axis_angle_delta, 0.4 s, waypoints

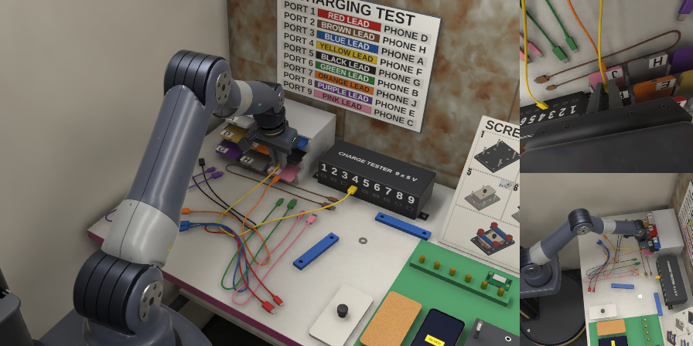R 685 96 74, 26 0 -96, 0 100 0, 11. Base. Camera -325 -537 980, 65 44 -62, 55 -83 -2

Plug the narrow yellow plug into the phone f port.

position: 1.1 -0.1 0.0; rotation: -0.93 0.37 0.00 0.6; gripper: 0.0
base: 0.0 0.0 0.0
